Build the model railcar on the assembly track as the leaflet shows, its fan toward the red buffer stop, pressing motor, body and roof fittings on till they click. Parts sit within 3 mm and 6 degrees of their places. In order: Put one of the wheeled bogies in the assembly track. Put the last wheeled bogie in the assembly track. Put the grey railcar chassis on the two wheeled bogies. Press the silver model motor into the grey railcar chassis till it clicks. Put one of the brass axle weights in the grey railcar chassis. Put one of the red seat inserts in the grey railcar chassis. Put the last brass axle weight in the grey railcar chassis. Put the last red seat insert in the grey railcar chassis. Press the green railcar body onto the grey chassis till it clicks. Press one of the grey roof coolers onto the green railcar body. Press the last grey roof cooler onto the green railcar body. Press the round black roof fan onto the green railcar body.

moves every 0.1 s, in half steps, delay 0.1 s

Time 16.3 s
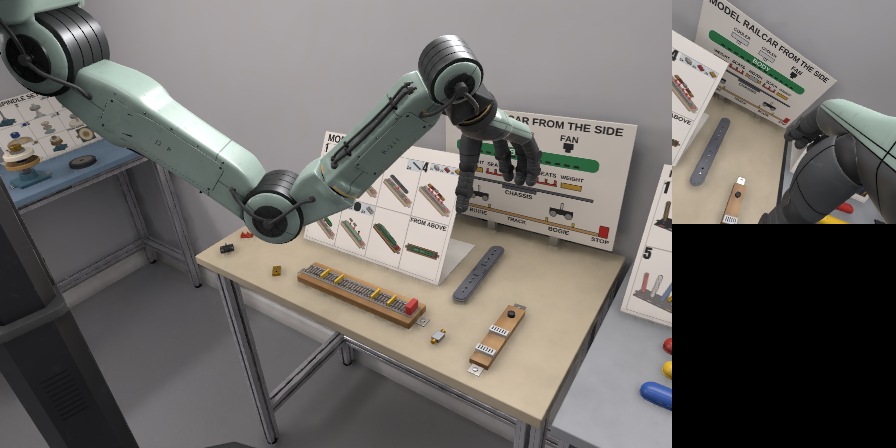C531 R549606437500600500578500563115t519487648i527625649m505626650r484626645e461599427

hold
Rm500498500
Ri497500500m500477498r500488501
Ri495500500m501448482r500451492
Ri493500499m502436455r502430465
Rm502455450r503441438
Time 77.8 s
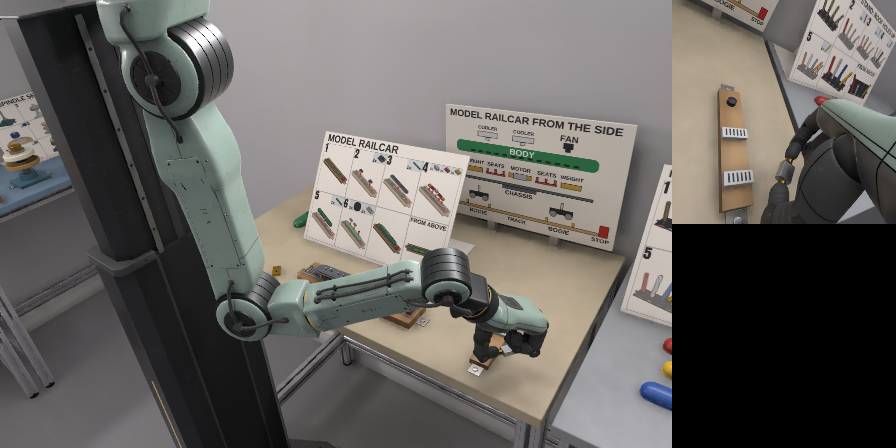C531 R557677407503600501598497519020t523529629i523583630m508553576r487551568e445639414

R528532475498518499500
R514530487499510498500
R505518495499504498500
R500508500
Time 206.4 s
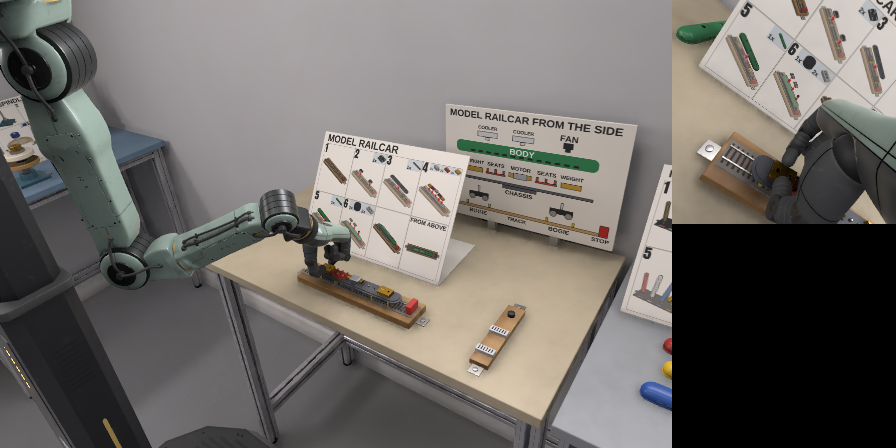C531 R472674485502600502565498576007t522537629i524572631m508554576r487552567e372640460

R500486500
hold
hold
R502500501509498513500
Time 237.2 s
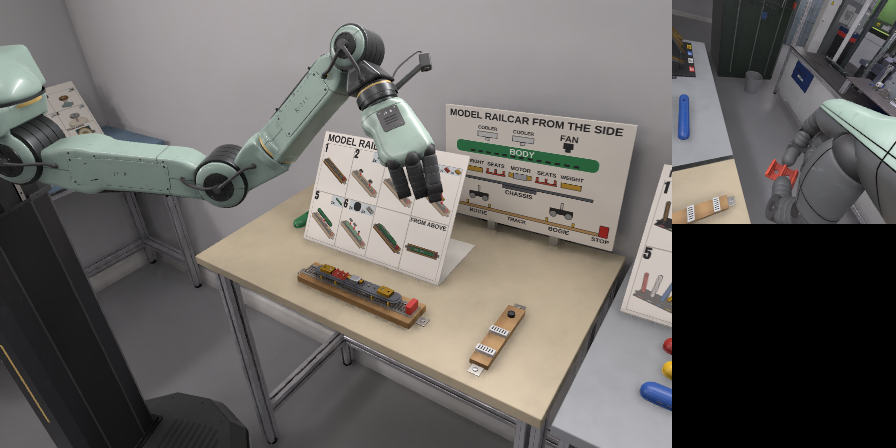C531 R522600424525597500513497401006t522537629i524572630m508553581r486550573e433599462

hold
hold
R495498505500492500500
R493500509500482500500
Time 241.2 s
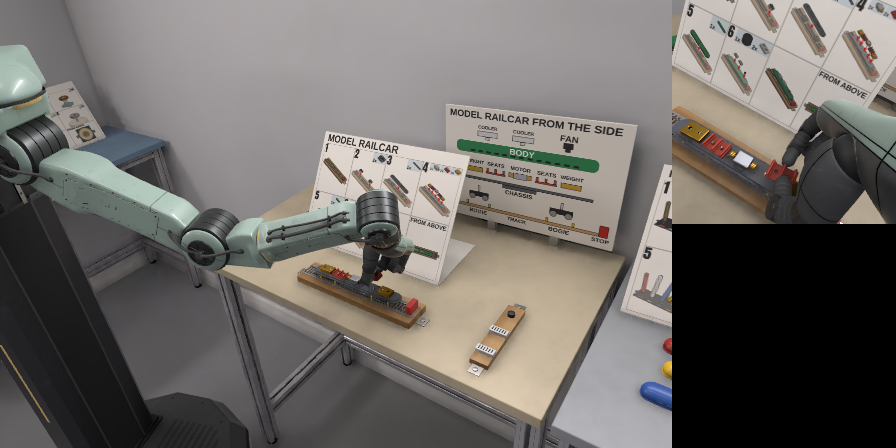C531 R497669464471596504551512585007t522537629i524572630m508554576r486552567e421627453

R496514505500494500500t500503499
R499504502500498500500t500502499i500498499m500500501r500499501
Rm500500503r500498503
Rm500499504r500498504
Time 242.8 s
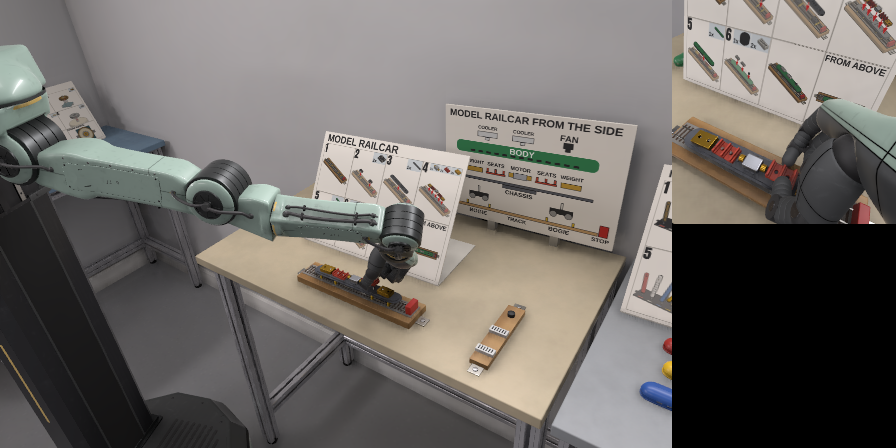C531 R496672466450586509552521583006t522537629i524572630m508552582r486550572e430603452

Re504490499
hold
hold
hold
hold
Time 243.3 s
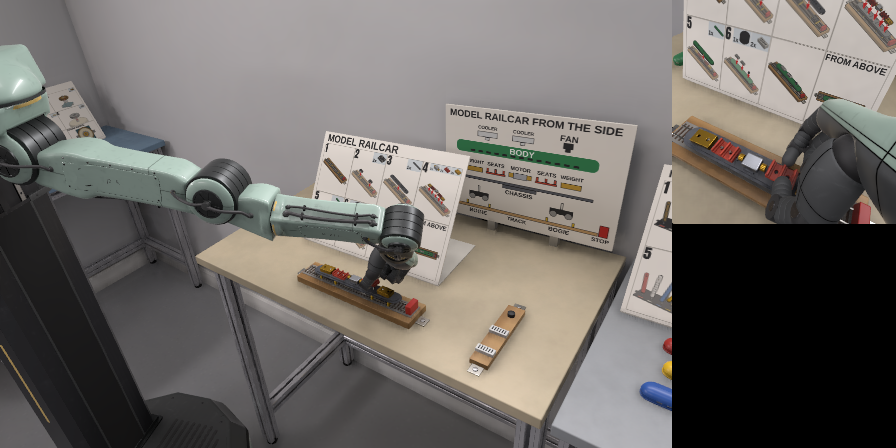C531 R496672466451587509552521583006t522537629i524572630m508552582r486550572e430601452

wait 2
R500496500e498514501
R500490500e498524501
R499486502
R498484501
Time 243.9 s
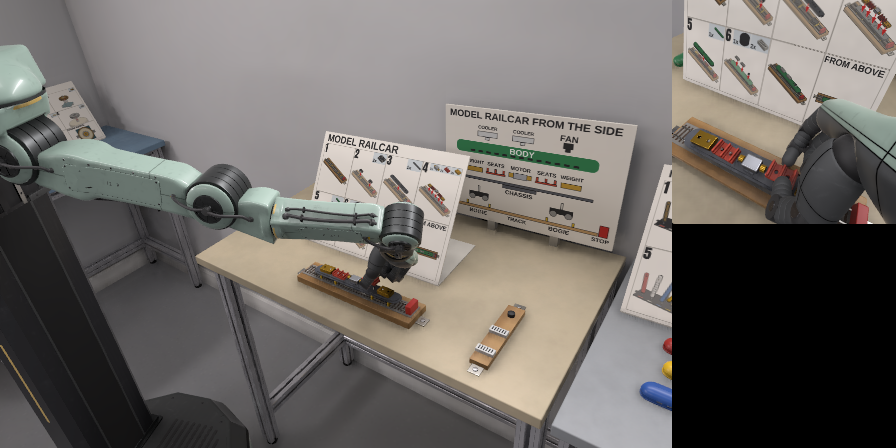C531 R496671466451587509552521583006t522537629i524572630m508552582r486550572e429606452

R498490499
hold
R500498500
hold
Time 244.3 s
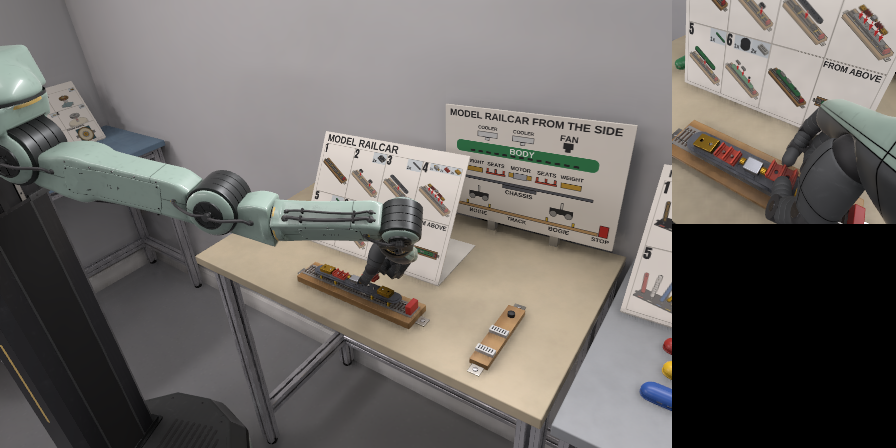C531 R496669466451587509552521583006t522537629i524572630m508552582r486550572e429607452

hold
R500502500
R500502500501500502500e513446498
Re513444498
R500498500
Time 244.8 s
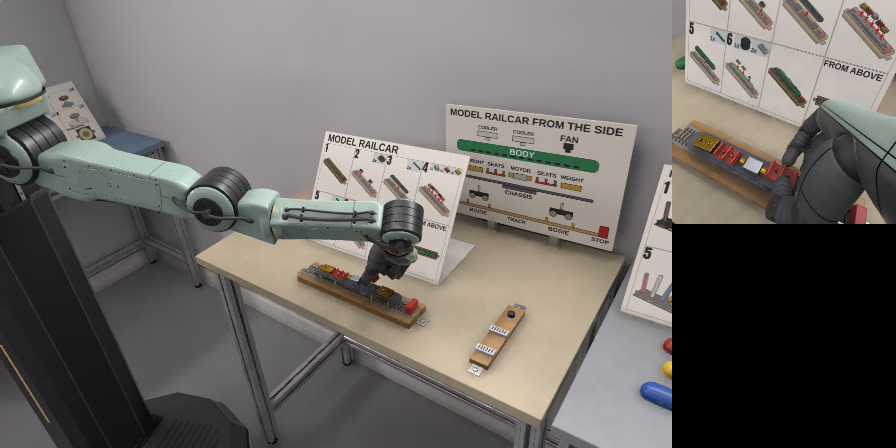C531 R496669466450586509551521583006t522537629i524572630m508552582r486550572e430600452

hold
hold
hold
hold
R500488500e495528503
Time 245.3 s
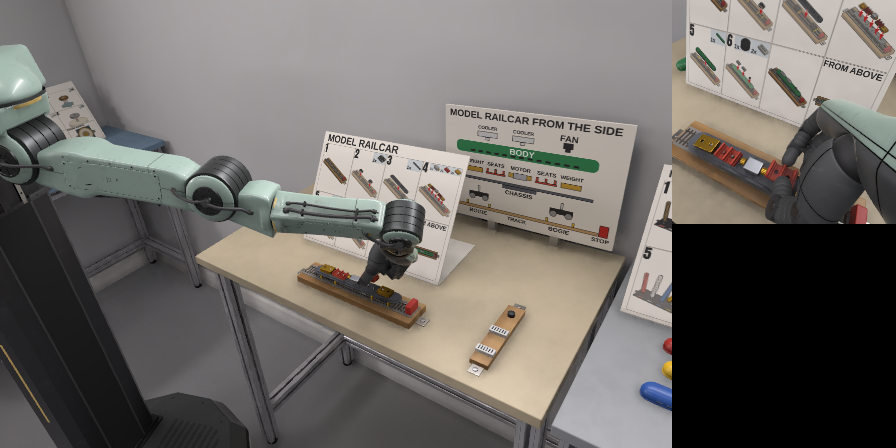C531 R496670466450586509551521583006t522537629i524572630m508552582r486550572e430600452

R498474501
R495472503
R493476504502502501500i500497499
R485484510504506501500i500498499m500500499
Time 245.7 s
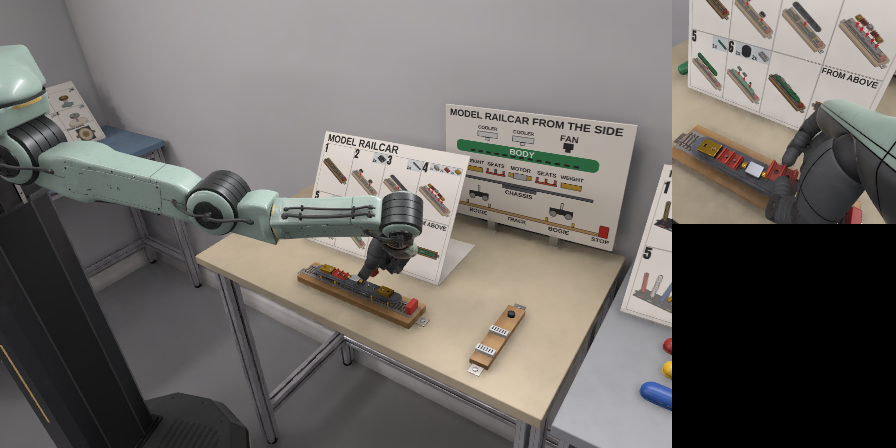C531 R496664466450586510552521583006t522537629i524572630m508552582r486550572e428610453

R479494515506510502500i500497499
R477498516506510502500t500503499r500500499
R477496514506510502500m500501498r500501498
R477496516508510502500i501496498m500501497r500501497
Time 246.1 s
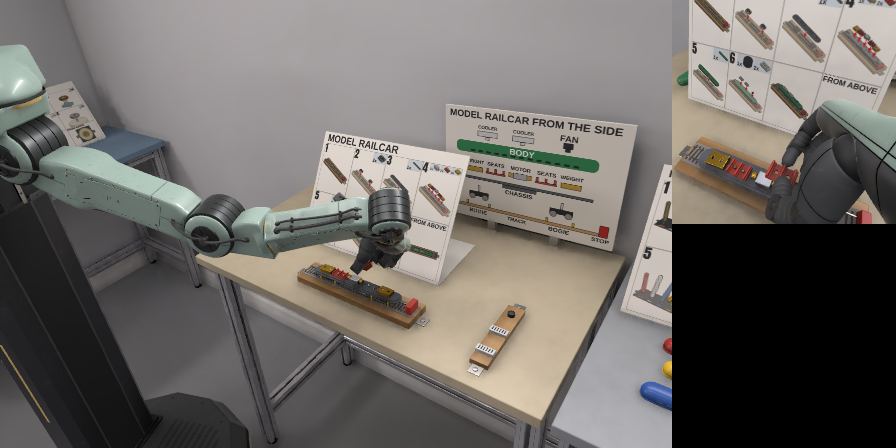C531 R491663469452586516558518580006t522537629i524572630m508552581r486550572e422625453

R477500523506512500500t501504498
R474504534505514497500t501505498i501495498m500501497r500501498
R468506545505514495500t500505498r500501498
R467506549506514493500
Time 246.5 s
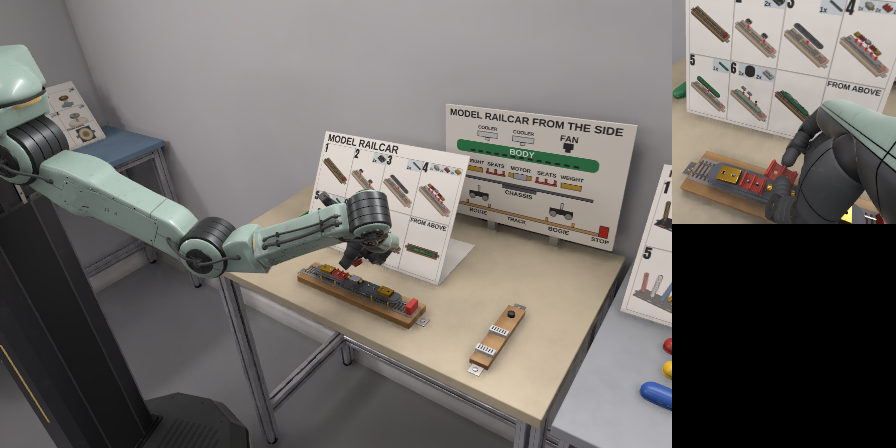C531 R486663476455586524566513574007t523537629i524571631m508554577r486551569e414639456

R463506556502512492500m500500499
R457508563499508489500
R448510564498504487500
R436516565498498487500
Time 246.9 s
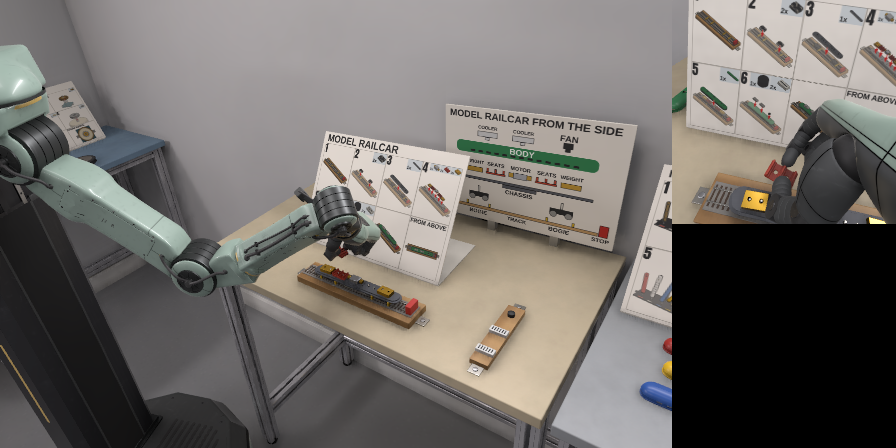C531 R476665491466590527573507568007t523537629i524571631m508554576r486552568e402654464

R424522564496494486500
R417528557496494486500
R412532552497492489500
R412534548497490489500
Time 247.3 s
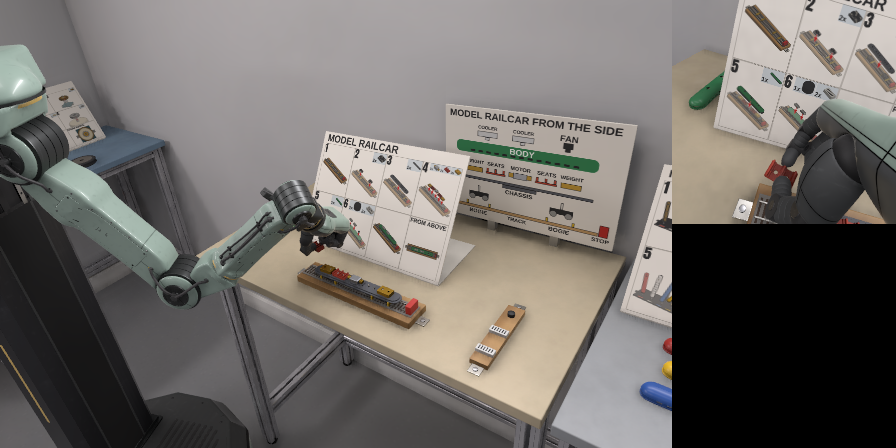C531 R461670502475594523571501571007t523537629i524571631m508554576r486552568e384667471

R417534543496490491500
R427534537496490491500
R439534531498490493500
R459530520499494496500
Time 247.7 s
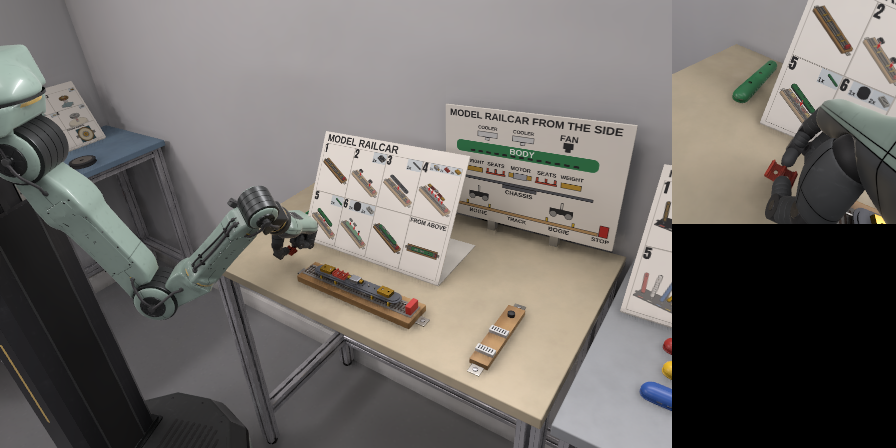C531 R444677511482597518565498576007t523537629i524571631m508554576r486552568e367675475

R476524510t500504498i501496498
R491512504t500503499i500497499m500500501r500500501
R498502501m500499503r500499502
Rm500499504r500498503
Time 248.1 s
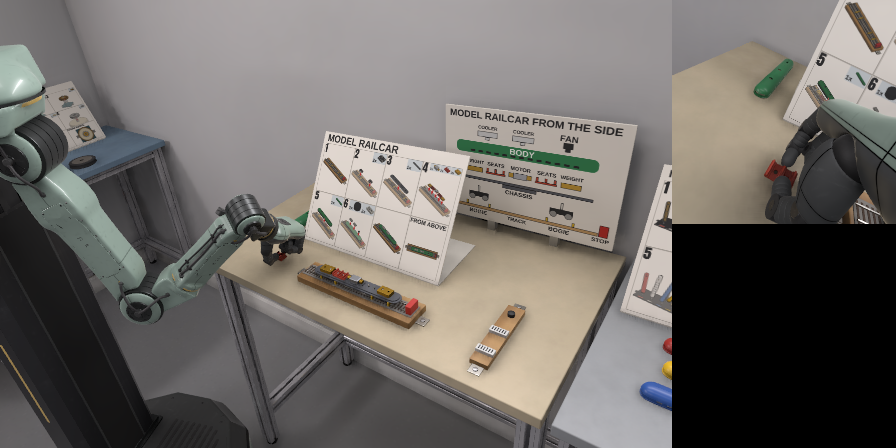C531 R439681513483597518564497577007t523537629i524571631m508554576r486552568e363677476

R500500500500498500500m500499504r500498503
hold
hold
R500506500
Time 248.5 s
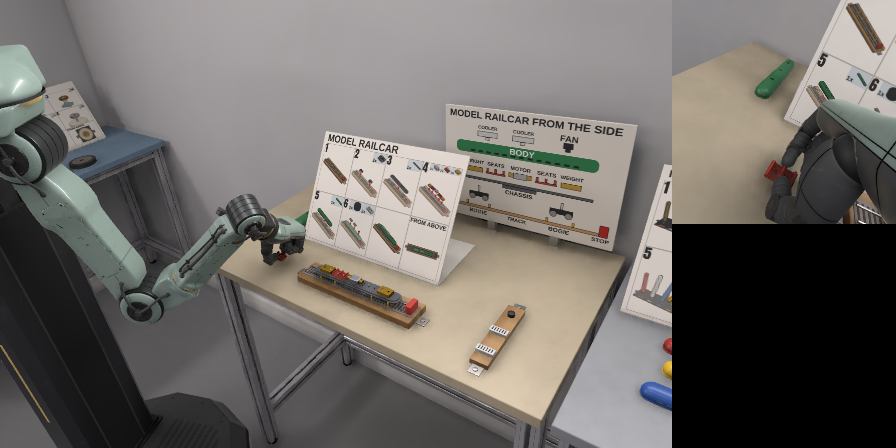C531 R439681513483597518563497577006t523537629i524571631m508553581r486549571e363677476

R500512500
R500516500m500500501r500500501
R500516500
R500514500
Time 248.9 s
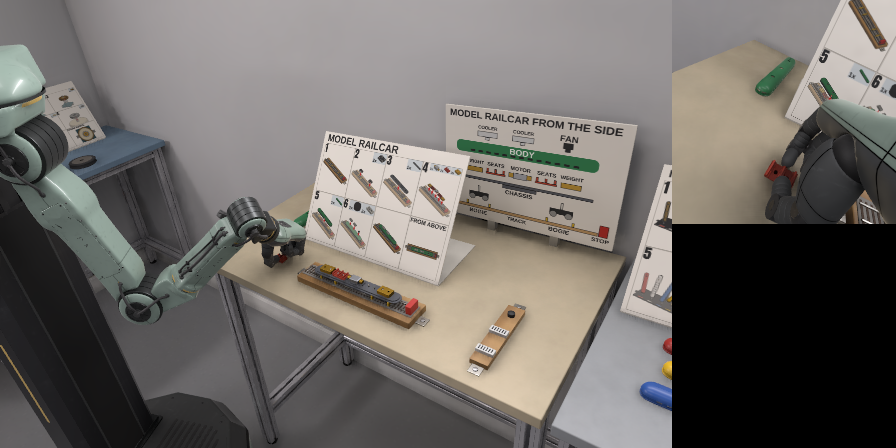C531 R439684513483597518563497577006t523537629i524571631m508553581r486549572e361677476

R500512500
R500508500
hold
hold
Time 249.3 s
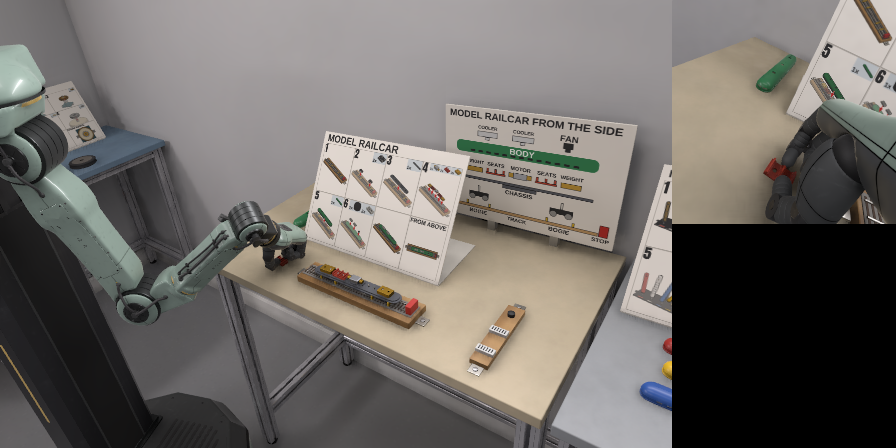C531 R439685513483597518563497577005t523538628i524571631m508553582r486549572e361677476

Rt500501500i500498499
Rt500500501i500499500
Rt500499500i500501500
hold
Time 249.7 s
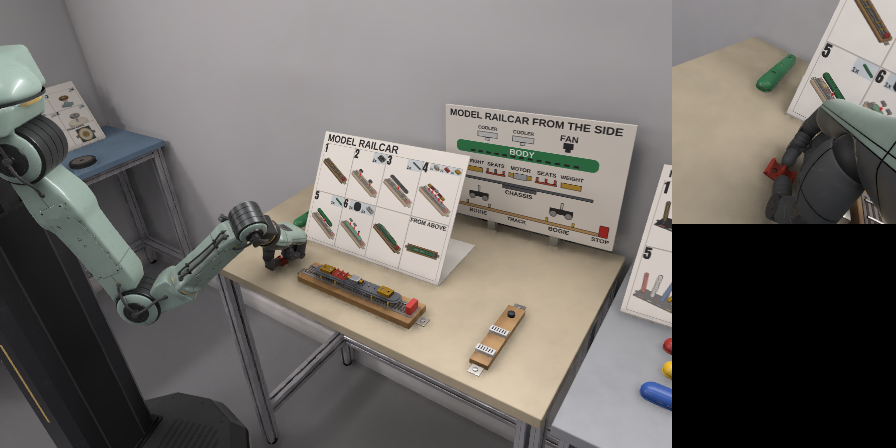C531 R439685513483597518563497577006t523537628i524572631m508553582r486549572e361677476

Rt500498500i500501500
Rt500497501i500501500
Rt500494502i499504500
Rt500494501
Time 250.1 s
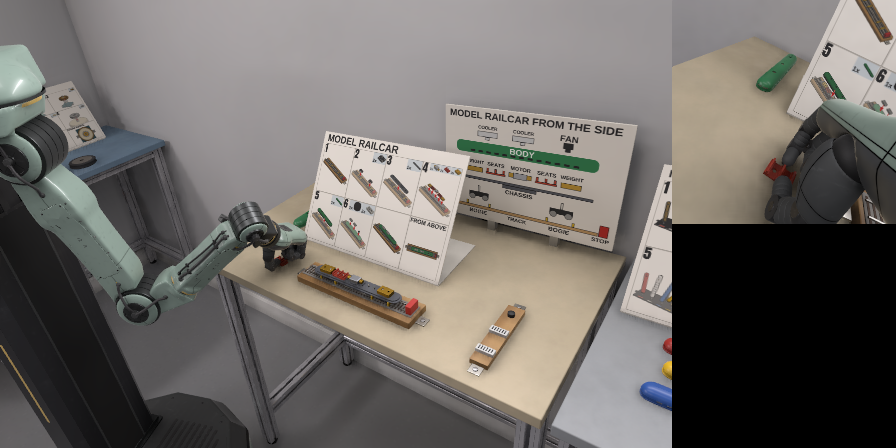C531 R439686513483597518563497577008t523536628i524574631m508553582r486549572e361677476

Rt500497500i500505499m500500502r500500502
R500496500t499500500m500500505r500499504
R498482499499502498500t500498500i500505499m500500506r500499505
R498468499495506495500t500498500i499504500r500499504
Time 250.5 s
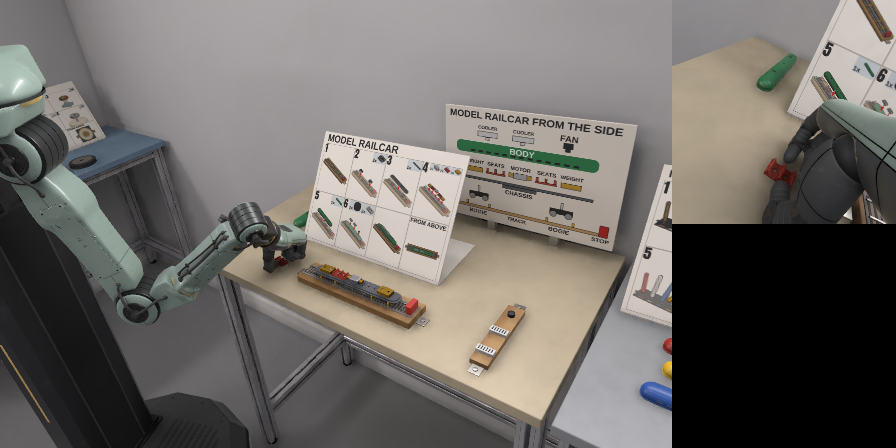C531 R439685513483597518564497577015t522532628i524579630m508553585r486549575e361677476

R496466499489512488500t500499500m499500503r500500503
R492470498484516483500
R491474495482516482500
R493480496484514485500
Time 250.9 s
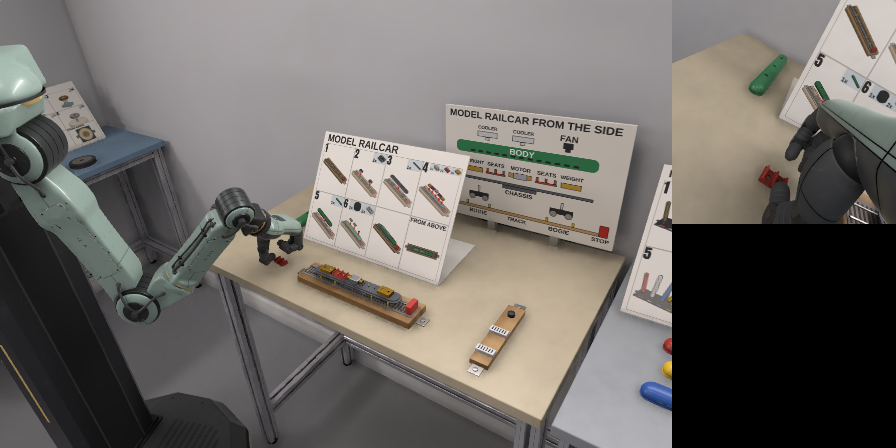C531 R438678512494599510571497571018t522530628i523582630m508553589r486548579e358678477

R496494499489510488500
R498504499493506494500
R498504499497502497500
hold
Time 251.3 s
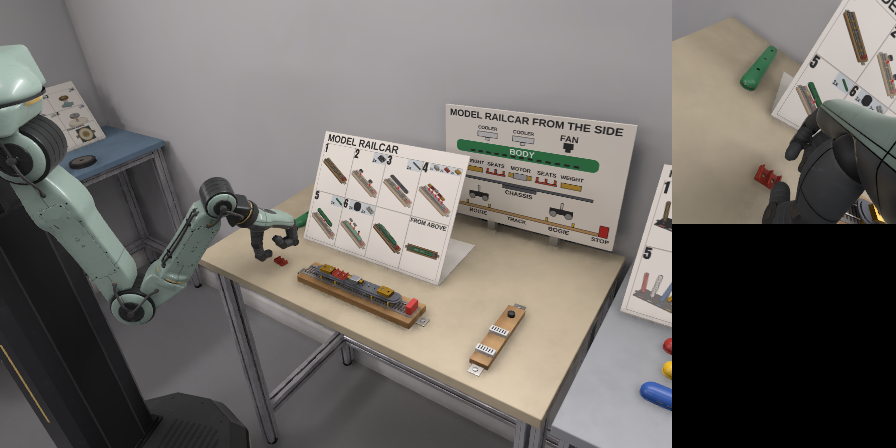C531 R438677511502600502575497566018t522530628i523582630m508553589r486549579e354679478

hold
R504516507
R507530512500498500500
R504534509
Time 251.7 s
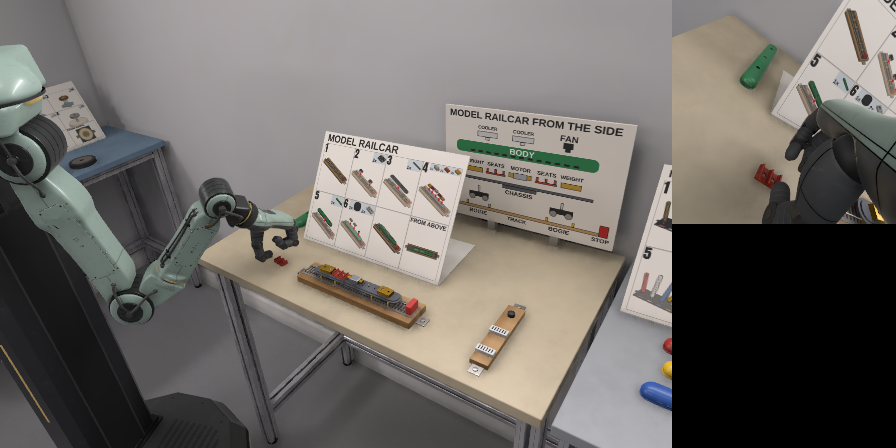C531 R438680512502600502575497566018t522530628i523583630m508553589r486549579e353679478

R501532502498498499500
R500526500
R498518499
R500508500
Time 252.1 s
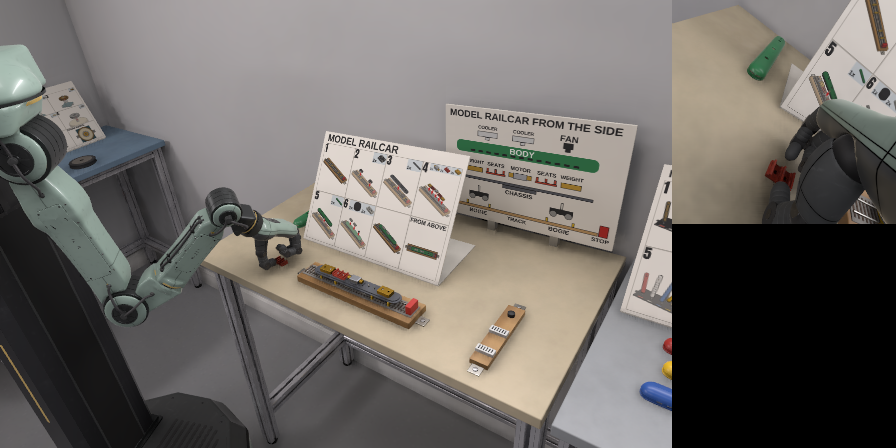C531 R439686513502600501574498567018t522530628i523583630m508553589r486549579e350680478

R500502500
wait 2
Rt500503500i500497500
Rt500505500i500495500
hold
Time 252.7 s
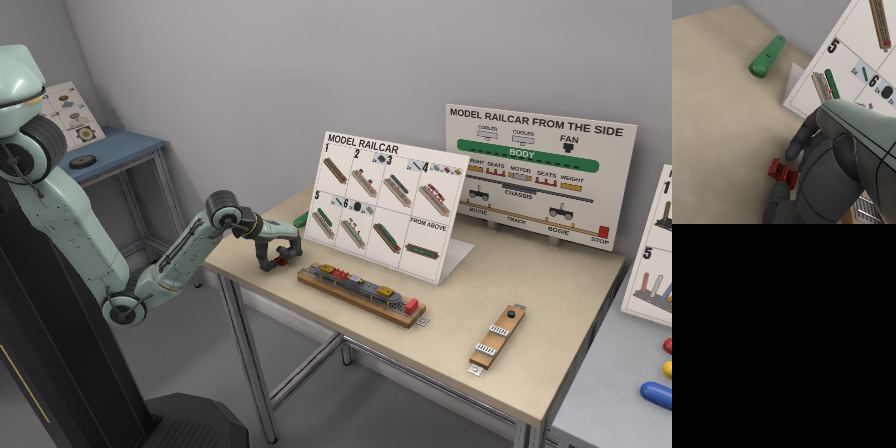C531 R439686513502600501574497567015t522533628i523580630m508553589r486549579e349680478

Ri500495500
Ri500495500
Rt500501500
Rt500502500i501495500
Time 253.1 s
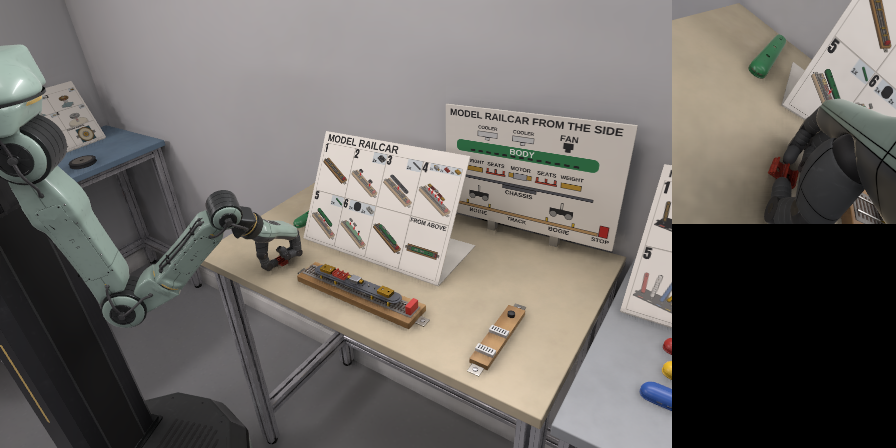C531 R439686513502600501574497567009t522536628i524575630m508553589r486549579e349680478

Rt500503500i500495500
Rt500499500i500499500
Rt500502499i500499499m500500498r500500499
Rt501504498i501497498m500500496r500500496
R500500500
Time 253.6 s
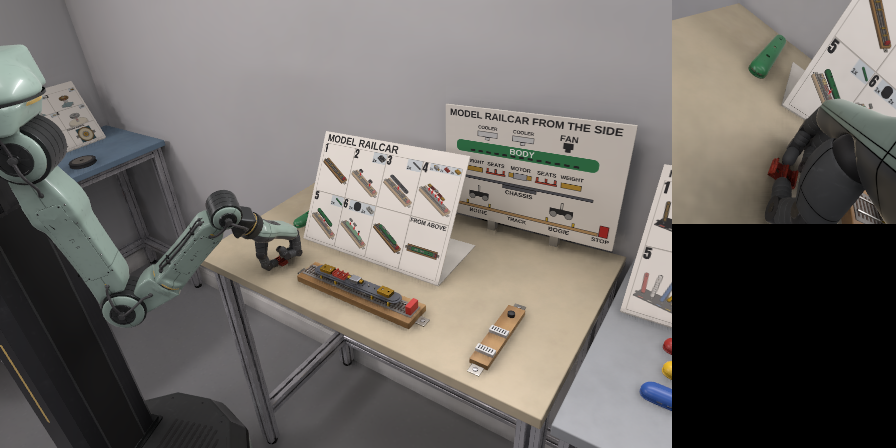C531 R439686513502600501574497567007t522537628i524573630m508553587r486549578e349680478

R500496500t501504499i501496499m500500496r500500496
R500490500t500504499m501500496r500500497
R500484500r500501497
R500482500i500496498m500500496r500501497
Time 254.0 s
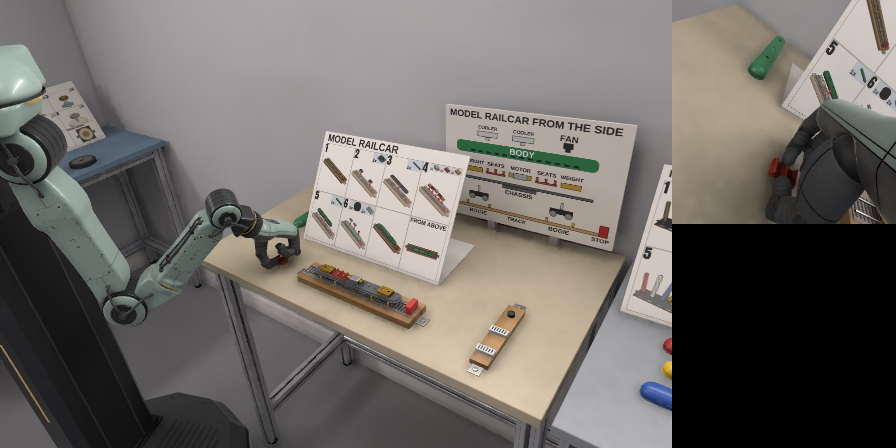C531 R439685513502600501574497567007t522537628i524573631m508553582r486549573e350680478

R500488500
Rm500500496r500501497
hold
Rm500501497r500501497
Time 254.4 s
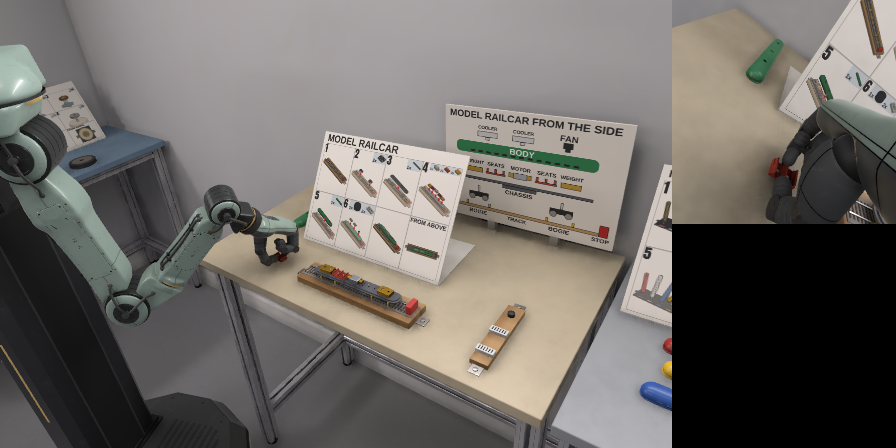C531 R439683513502600501574497567007t522537628i524573630m508553578r486550569e351679478

R502496499
R511484491
R522468481
R541458466502498501500
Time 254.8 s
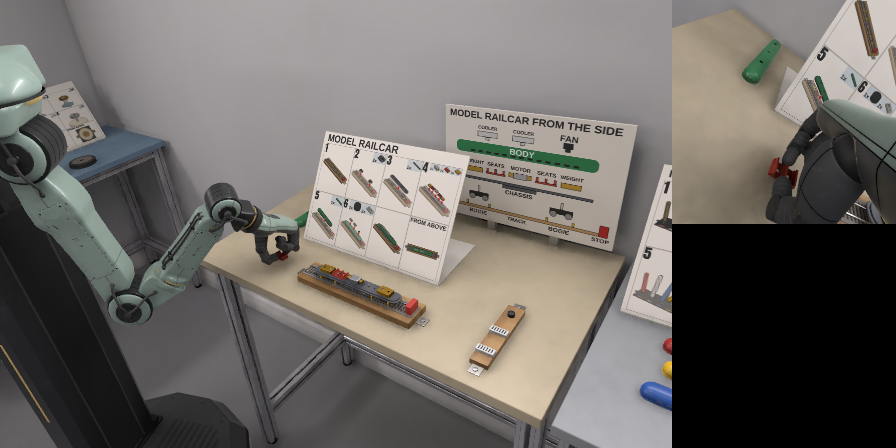C531 R442678510502600502574497567007t522537629i524573630m508554576r486551568e356678478

R559456454502496501500
R567460446500496500500
R570462443498496499500
R571466439498496499500
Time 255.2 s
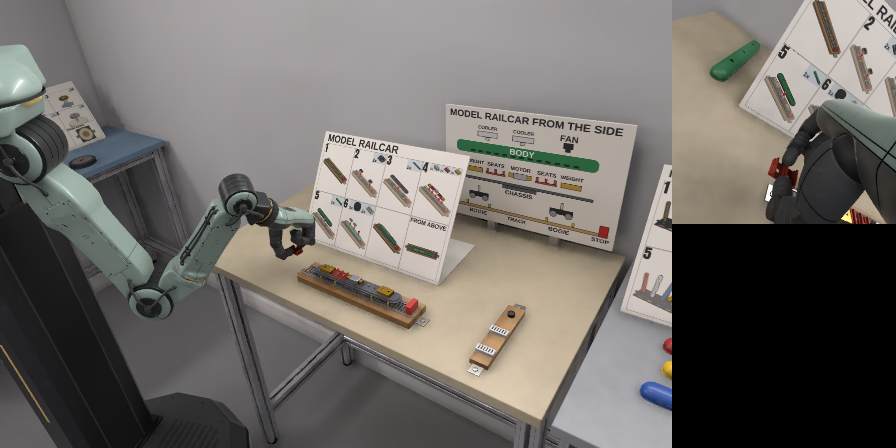C531 R455670500502600502572497570007t522537629i524573630m508554576r486551568e373673475

R571472439500496500500
R573478440500496500500
R574482438500496500500
R574490438498496499500
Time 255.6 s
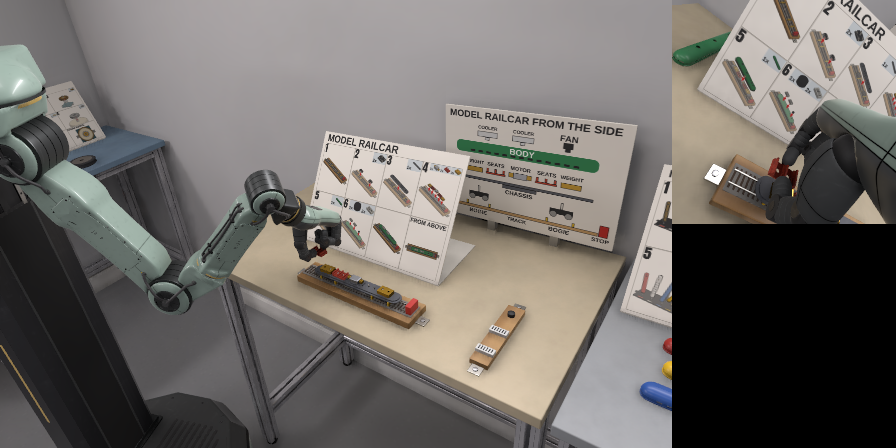C531 R472665486501600502569497572007t522537629i524573630m508554576r486551568e389664468

R574496438499496498500
R576502438501496498500
R573508440501496498500
R565518448
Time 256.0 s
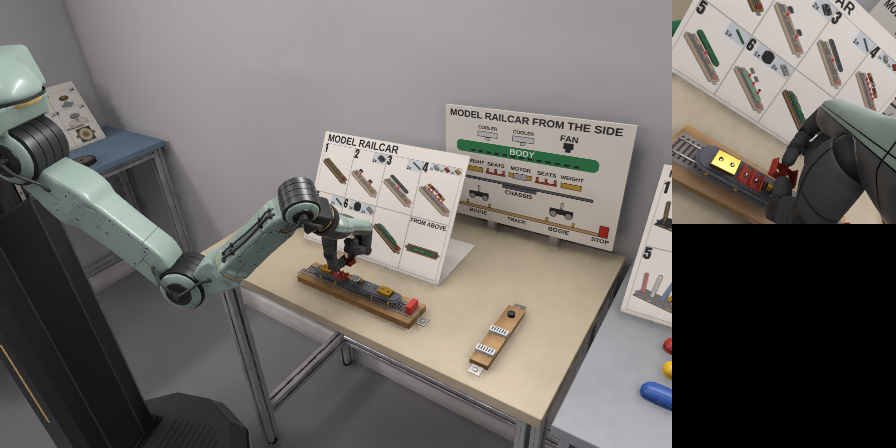C531 R488666472501600503566497575007t522537629i524573630m508554576r486551568e400655461

R552526457499498498500
R533530472
R518528487
R507518496
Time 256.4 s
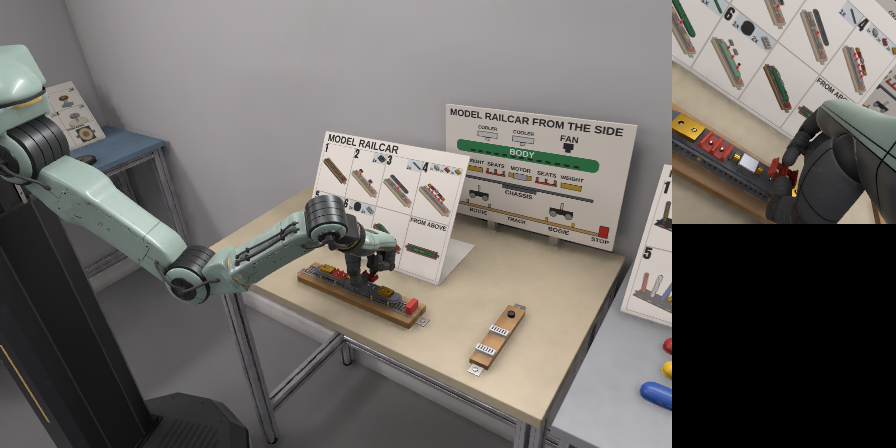C531 R496672466501600503566497575007t522537629i524573630m508554576r486551568e404650457

R500506500499500498500
hold
hold
R500504500
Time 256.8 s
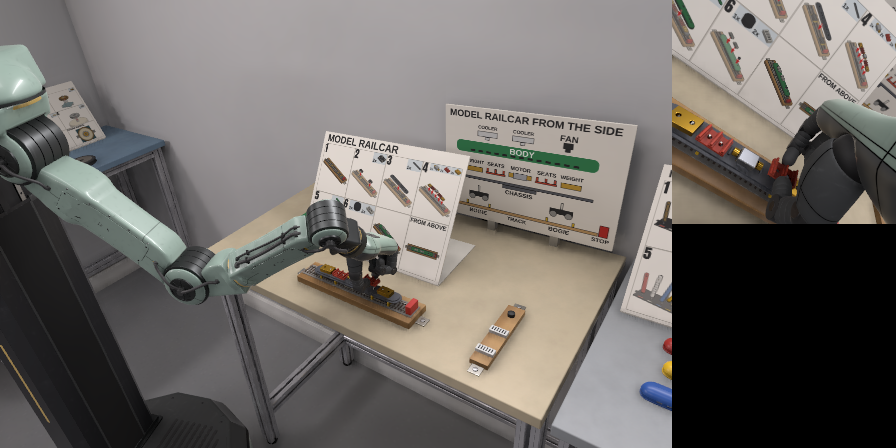C531 R496672466502600502566497576007t522537629i524573630m508554576r486551568e403651457

R498508499
R498510499
R500510500
R500510500
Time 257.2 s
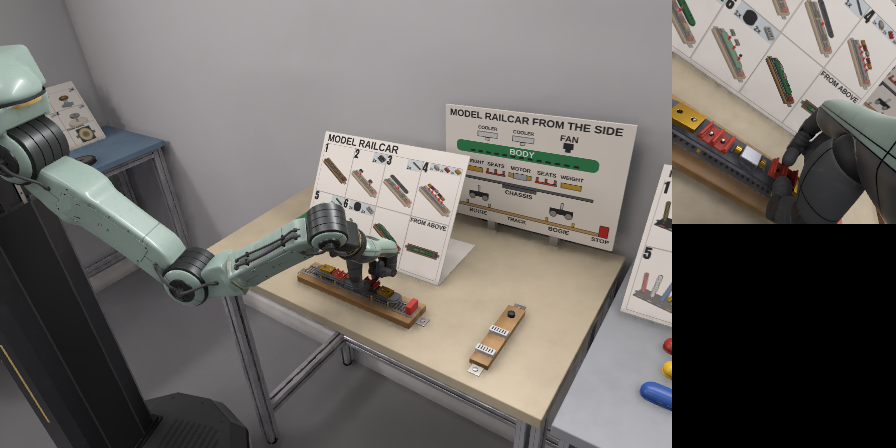C531 R496675465502600502566497575007t522537629i524573630m508554576r486551568e403652458

R499510502
R499510502
R500508500
hold
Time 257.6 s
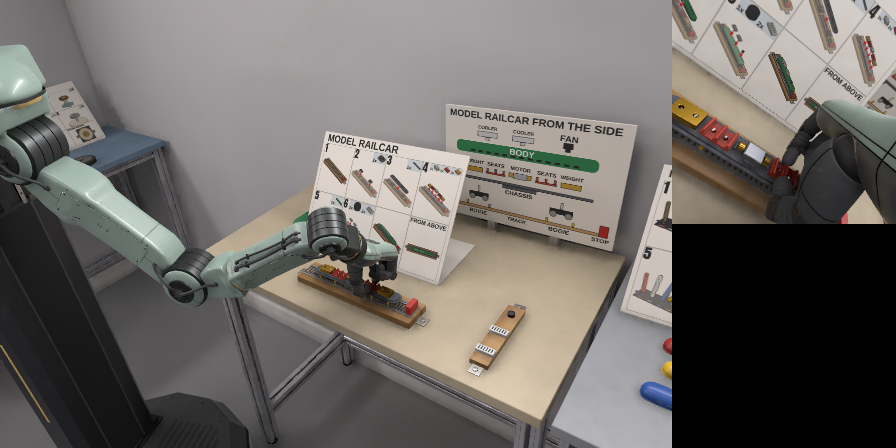C531 R496676466502600502565497576007t522537628i524573630m508554576r486551568e402652458

hold
Rt501503499i501497499r500501500
Rt500501500i500499500
Rt500499500i500501500r500499500
Rr500499500
Rt500499500i500501500
R500500500t500499500i500501500
Rt500496500i499503500
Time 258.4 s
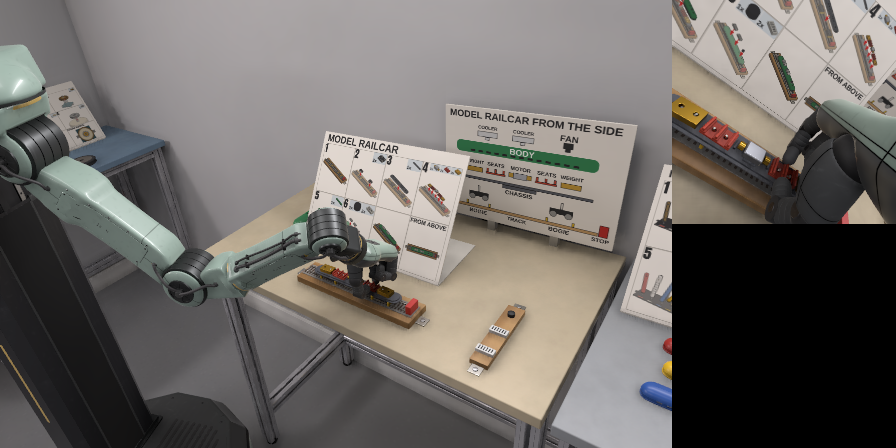C531 R496676466502600502566497575009t522535629i524574630m508554576r486551568e402652458

Rt500495500i499505500
Rt500497500i499505500m500499502r500500502
R500498500m500499505r500499504
R500490500t500497500i499504500m500500507r500499506
